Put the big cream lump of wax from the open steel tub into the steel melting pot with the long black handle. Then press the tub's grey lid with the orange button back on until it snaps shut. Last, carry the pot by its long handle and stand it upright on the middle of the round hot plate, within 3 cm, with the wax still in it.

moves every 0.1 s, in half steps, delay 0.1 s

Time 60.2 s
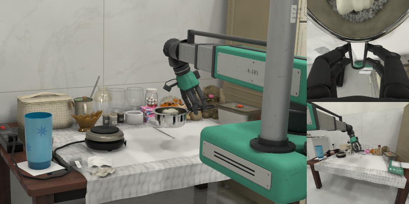C512 R543598685540591512472500596031t519477646i518523646m482526647r482475646e528542655

R415502502
R412502504
R412502504
R412502504
R412502504
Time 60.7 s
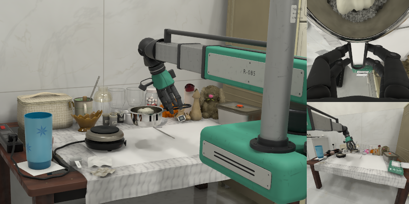C512 R520598686540591512472500596031t519477646i518523646m482526647r482475646e507542656

R415502502
R415502502
R413502502
R415502502
R423502502
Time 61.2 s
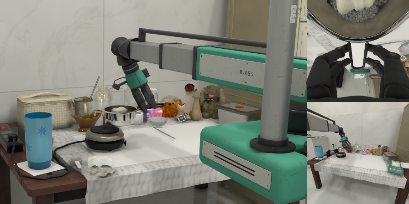C512 R495598686540591512472500596031t519477646i518523646m482526647r482475646e485542658

R435502502
R454502502
R470502503
R485500500
hold
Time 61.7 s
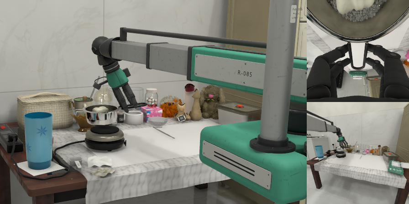C512 R479598687540591512472500596031t519477646i518523646m482526647r482475646e470542660

hold
hold
hold
hold
hold
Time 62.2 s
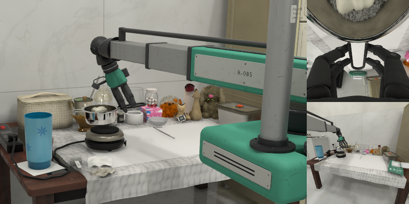C512 R479598687540591512472500596031t519477646i518523646m482526647r482475646e470542660

hold
hold
hold
hold
hold
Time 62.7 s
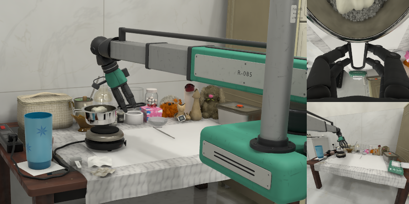C512 R479598687540591512472500596031t519477646i518523646m482526647r482475646e470542660

hold
hold
hold
hold
R500504500
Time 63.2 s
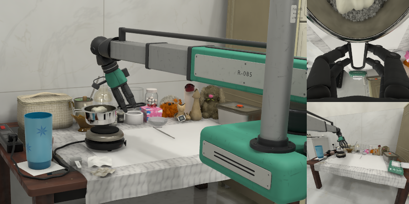C512 R479598687540591512472500596031t519477646i518523646m482526647r482475646e470542660

R500516500e501516502
R500530500e499530502
R500536500e499536502
R500530500e499530502
Re501516502
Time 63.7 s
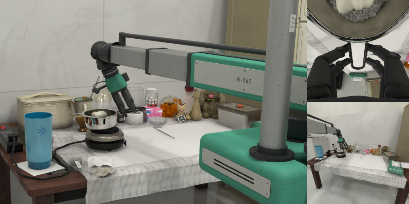C512 R479604687540591512472500596031t519477646i518523646m482526647r482475646e470548660

hold
hold
hold
R500502500t500506498i500492497m500490497r500509498
Rt500502499i500497499m500496499r500504499
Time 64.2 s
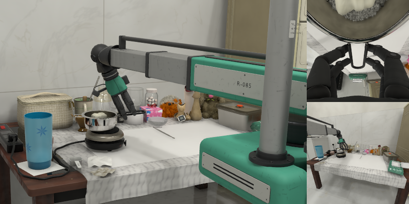C512 R479605687540591512472500596030t519477646i518523646m482526647r482475646e470549660

Rt500499500i500501500m500501500r500499500
Rt500498500i500502500m500502500r500498500
Rt500497500i500503500m500503500r500497500
Rt500496500i500504500m500504500r500496500
Rt500492500i500508500m500507500r500492500
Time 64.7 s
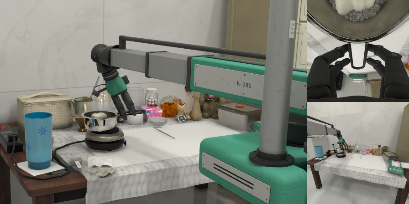C512 R479605687540591512472500596035t519475646i518525646m482528647r482472646e471549660

Rt500493500m500505500r500495500
hold
hold
Ri500501500
hold
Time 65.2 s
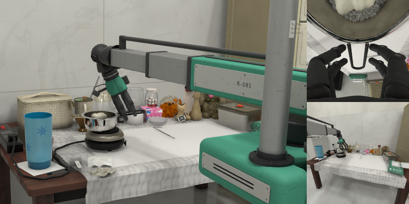C512 R479605687539591512472500596050t519467646i518533646m482534647r482466646e471549660

Ri500501500
hold
hold
hold
hold
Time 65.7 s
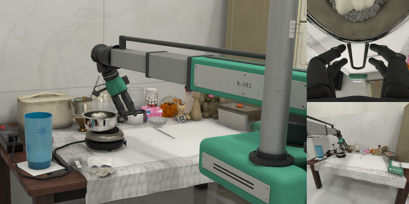C512 R479605687539591512472500596051t519467646i518534646m482534647r482466646e471549660

R500496500
R500484500e499484502
R500466500e498468501
R500452500e496458501
R500444500e492456500
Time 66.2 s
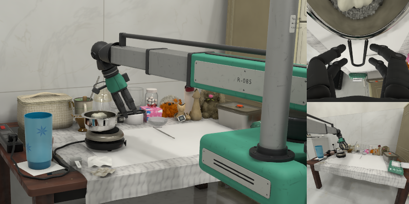C512 R479600687540591512472500596051t519467646i518534646m482534647r482466646e470542660

R500444500e492456500
R500446500e496458501
R500446500e498458501
R500446500e498458501
R500450500e499458502
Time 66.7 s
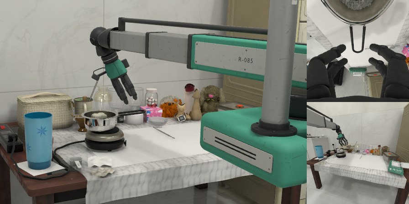C512 R479587687541590512472500596051t519467646i518534646m482534647r482466646e470530660

R500460500e506458502
R500476500e506474502
hold
hold
hold
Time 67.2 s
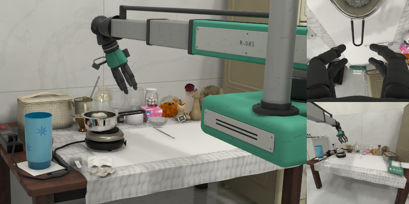C512 R479580687539591512472500596051t519467646i518534646m482534647r482466646e471524660

hold
hold
hold
hold
hold
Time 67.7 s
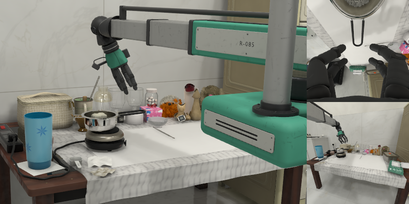C512 R479580687539591512472500596051t519467646i518534646m482534647r482466646e471524660

hold
hold
hold
hold
hold
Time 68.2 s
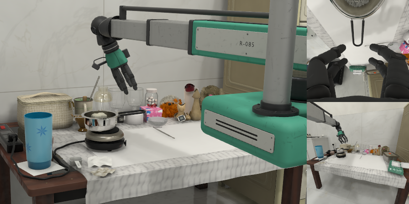C512 R479580687539591512472500596051t519467646i518534646m482534647r482466646e471524660

hold
hold
hold
hold
hold
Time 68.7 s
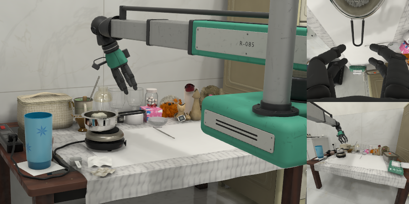C512 R479580687539591512472500596051t519467646i518534646m482534647r482466646e471524660

done
